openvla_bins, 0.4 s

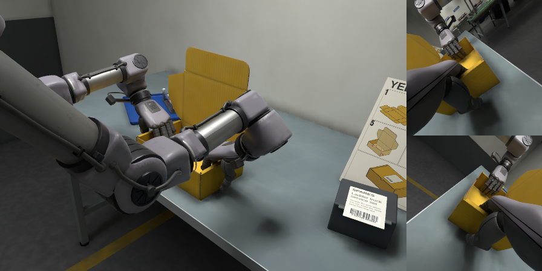R 35 119 830, -9 84 53, -70 -43 57, 27, tips 16 28 123, 23 70 125, 5 69 125, -13 69 121, -33 70 110. L -146 35 985, 5 91 42, -72 -26 65, 26, tips 15 -29 124, 23 -70 125, 5 -70 125, -13 -70 122, -33 -72 109. Base. Camera 1317, 4 -88 -47

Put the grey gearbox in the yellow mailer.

128 128 128 128 128 128 109 128 126 128 128 128 128 128 129 128 128 130 128 128 130 128 129 128 127 128 128 128 110 128 131 128 128 128 128 128 127 128 128 126 128 128 128 128 128 128 128
